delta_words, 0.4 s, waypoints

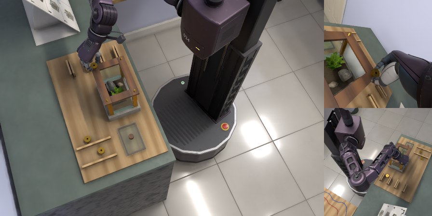R -217 1027 631, 0 100 0, -70 0 -71, 11, tips 9 21 105, 15 52 106, 5 38 58, -8 35 52, -18 34 47. Base. Camera 2066, 2 91 42, 100 -2 0

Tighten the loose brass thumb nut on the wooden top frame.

R right 0 open 6t502496500i497505500m500500499r500500499l500500500 B500500500
